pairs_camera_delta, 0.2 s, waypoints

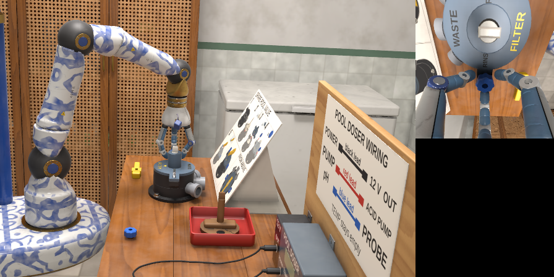R -102 43 1738, -6 95 30, -91 -18 37, 38, tips 0 -27 146, 24 14 147, -23 13 146. Camera 1507, 6 -95 -30

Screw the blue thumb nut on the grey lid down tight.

position x=+0 y=+0 z=+0 rotation rx=+1.5 ry=-25.7 rz=-8.1 grip=-7 thumb thumb_x=+0 thumb_y=+4 thumb_z=+0 index index_x=-5 index_y=-3 index_z=+0 middle middle_x=+4 middle_y=-2 middle_z=+0
